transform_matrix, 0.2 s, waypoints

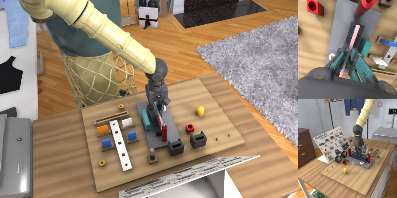R 685 -6 102, -1 0 -100, -32 -95 0, 8. Base. Camera 1250 -379 894, -59 35 -73, 55 83 -4
matrix: 0.949 -0.316 -0.007 0.685 -0.316 -0.949 0.003 -0.006 -0.007 0.000 -1.000 0.102; gripper: 0.008
base: 0.000 0.000 0.000

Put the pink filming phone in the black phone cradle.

matrix: 0.948 -0.319 0.003 0.684 -0.319 -0.948 0.002 -0.007 0.002 -0.003 -1.000 0.101; gripper: 0.018
